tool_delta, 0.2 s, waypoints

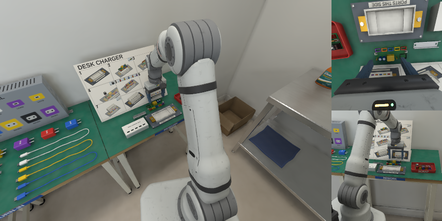R -54 541 593, 0 100 1, -83 0 -55, 79. Camera 1390, 0 74 67, 100 0 0

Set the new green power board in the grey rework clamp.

R499501514500500499500
